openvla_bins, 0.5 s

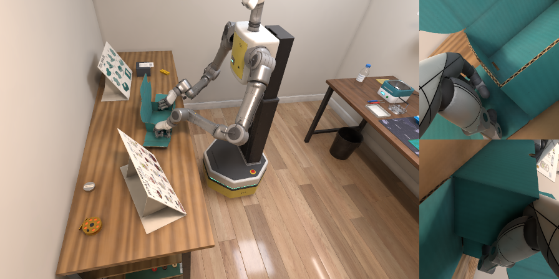R -353 -227 1625, -91 30 27, 0 67 -74, 0, tips 18 41 122, 20 54 122, 7 49 68, -11 46 60. L -291 -17 1471, -10 71 69, 99 14 0, 10, tips 17 -33 119, 18 -71 121, 7 -47 76, -11 -44 68. Base. Camera 1022, 6 -72 -69

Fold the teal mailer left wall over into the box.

129 129 128 129 108 109 0 128 128 128 128 128 128 128 128 128 128 128 128 157 123 136 129 108 109 48 127 132 128 127 124 129 128 128 127 128 128 126 128 128 128
